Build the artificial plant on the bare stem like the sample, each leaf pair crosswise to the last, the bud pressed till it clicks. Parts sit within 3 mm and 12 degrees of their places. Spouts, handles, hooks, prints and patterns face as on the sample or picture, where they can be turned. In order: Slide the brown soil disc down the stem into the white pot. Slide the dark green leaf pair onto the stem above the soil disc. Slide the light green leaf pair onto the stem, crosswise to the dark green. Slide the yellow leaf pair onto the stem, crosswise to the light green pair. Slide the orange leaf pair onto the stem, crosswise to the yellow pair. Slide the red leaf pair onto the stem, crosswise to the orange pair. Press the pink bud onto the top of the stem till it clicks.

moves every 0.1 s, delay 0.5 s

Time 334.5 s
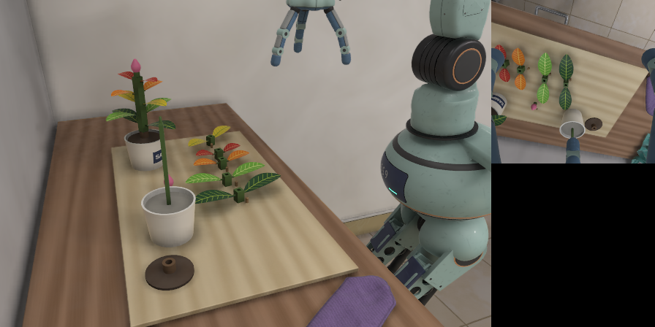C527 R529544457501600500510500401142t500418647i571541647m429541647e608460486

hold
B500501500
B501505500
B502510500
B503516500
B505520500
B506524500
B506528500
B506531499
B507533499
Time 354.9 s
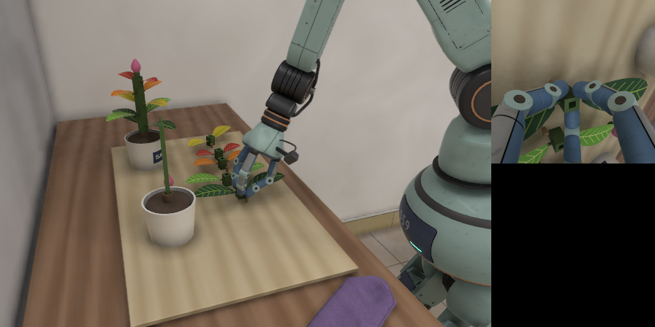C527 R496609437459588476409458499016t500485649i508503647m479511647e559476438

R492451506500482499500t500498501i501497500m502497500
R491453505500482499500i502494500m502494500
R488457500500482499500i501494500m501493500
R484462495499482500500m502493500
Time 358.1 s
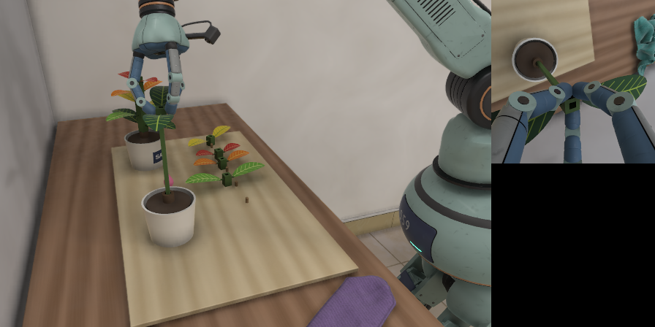C527 R464557409511589456459464416012t500491647i508503647m478512647e543488431

R501535501
R501536501
R500537501
R500536500
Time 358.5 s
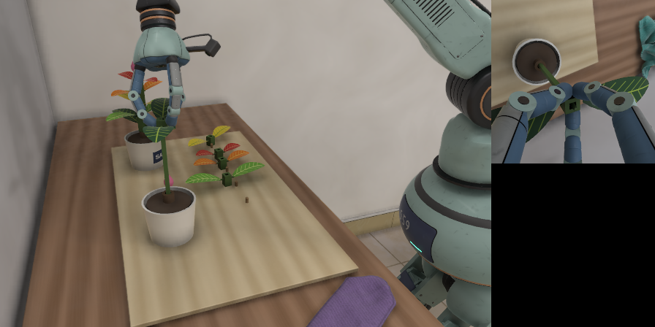C527 R464565409511589456459464416013t500491647i508503647m477512647e542489431

R500532500
R500524500
R500516500
R500508500
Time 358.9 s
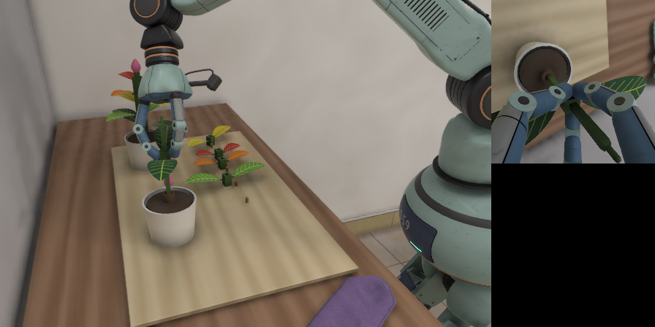C527 R464581409511589455459463417013t500491647i507503647m477513647e538493431

hold
Ri499501499m501499499
R500502500t500501499i499502499m502498499
Rt500502498i499503499m497502499
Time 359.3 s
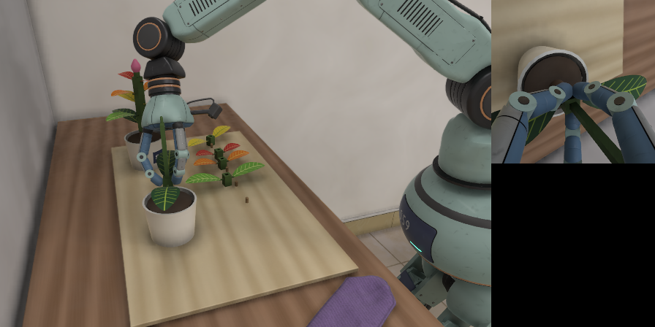C527 R464592409511589455459463417012t500491647i508503647m477513647e535497432

Ri498502499m497501499
R500501500499500500500i497502499m496501499
Rt500500501i497500500m495501500
Ri497499500m494503501
Ri497497500m494504501
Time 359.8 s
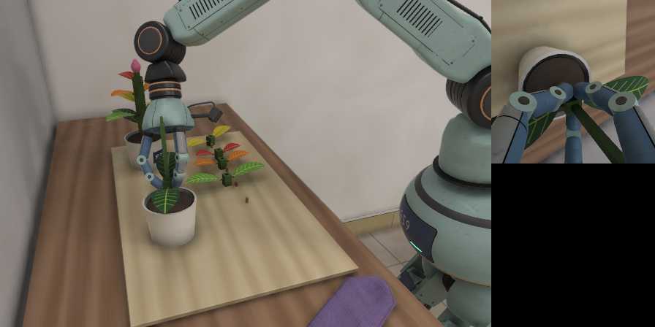C527 R464592409510589455459463417013t500492646i508505647m477514647e535497432

Rt500499501i498496500m496503501
Ri498496499
Ri499497499
Rt500501499i500500499
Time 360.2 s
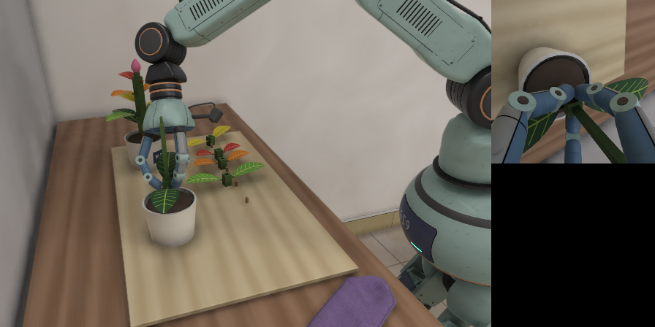C527 R464592410510588454459462417016t500493646i507506647m473515646e535497432

hold
Ri500501499
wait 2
R501495504
R503488510
R503480519501502500500
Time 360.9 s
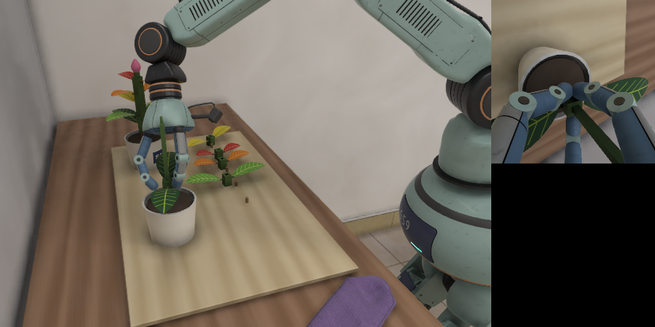C527 R464592409510588454459462417020t500491647i508504647m468519647e535497432

R503475526501504500500
R508479526500509500500
R514488522501514500500
R518495518502517500500
R518499514501517500500
